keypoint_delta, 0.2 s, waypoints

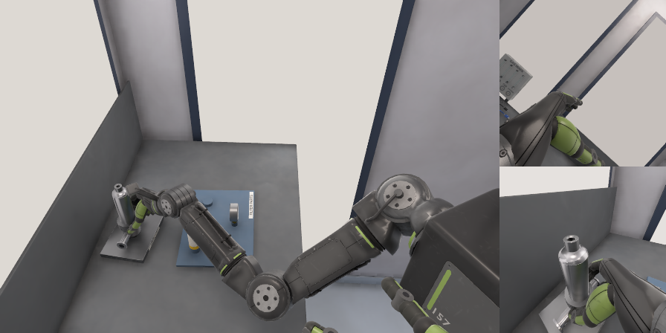R -322 778 689, -61 78 -15, -26 -2 97, 59, tips 15 9 124, 24 83 125, 6 83 125, -10 41 59, -22 41 53. L 101 348 190, -59 2 81, 79 23 57, 96, tips 15 12 123, 21 -106 124, 4 -106 125, -13 -107 122, -28 -104 102. Base. Camera 851, 0 65 76, 100 0 0

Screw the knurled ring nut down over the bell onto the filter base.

R485500528551499463500500428t500500500i500500500m500500500r500499505l501498502 L500500500500500500500499500 B500500500
